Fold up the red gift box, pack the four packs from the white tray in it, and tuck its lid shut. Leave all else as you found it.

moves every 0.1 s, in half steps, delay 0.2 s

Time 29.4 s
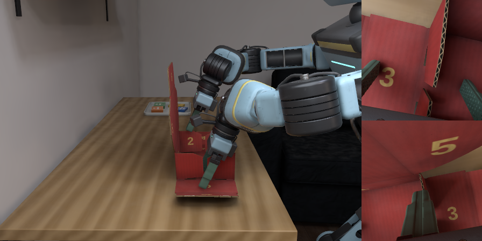C514 R505581544460592501501500600000e562533611 L514599488459591502503500600110e558536415

L494496501500500510460
L496498501502500508460
L498500500501500504460
L498502500500500502460
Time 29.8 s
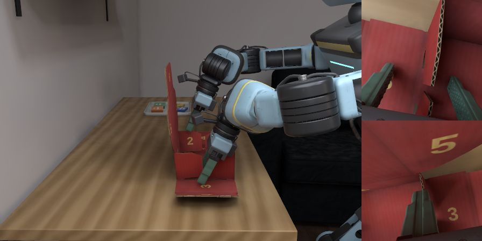C514 R505581544460592501501500600000e562533611 L513598489454589502504500600067e558536415

L498502500500500500462
hold
hold
hold
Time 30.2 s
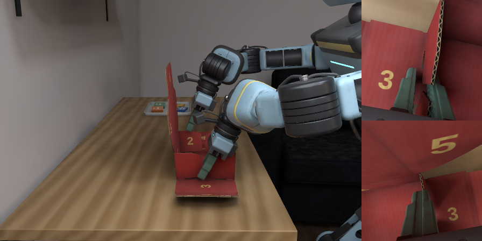C514 R505581544460592501501500600000e562533611 L513598489453588502504500600009e558536414

hold
R498510500
R502496500
R505480505
R515468540499500494500
R524470581497500486500
